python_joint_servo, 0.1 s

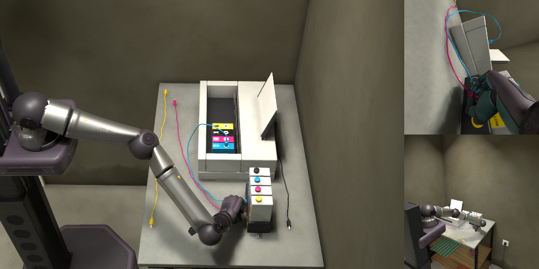R joints 2 114 -75 41 -22 -92 20, 706 -73 29, 61 27 -75, 1 94 34, 2, tips 17 34 107, 18 57 108, 7 46 62, -10 44 56, -22 42 50. Torso joints 844. Base. Camera 556 -1031 1448, 1 69 -73, 100 -1 0
arm.servo_j([0.030, 1.989, -1.304, 0.719, -0.376, -1.605, 0.357])
arm.gripper.move(0.002)
arm.move_thumb(0.017, 0.034, 0.107)
arm.move_index(0.018, 0.057, 0.108)
arm.move_middle(0.007, 0.046, 0.062)
arm.move_ring(-0.010, 0.044, 0.056)
arm.move_little(-0.022, 0.042, 0.050)
torso.move(0.844)
base.move(0.000, 0.000, 0.000)

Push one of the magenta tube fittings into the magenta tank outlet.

arm.servo_j([0.036, 1.989, -1.305, 0.707, -0.378, -1.598, 0.361])
arm.gripper.move(0.000)
arm.move_thumb(0.017, 0.044, 0.101)
arm.move_index(0.021, 0.047, 0.102)
arm.move_middle(0.007, 0.046, 0.063)
arm.move_ring(-0.011, 0.043, 0.055)
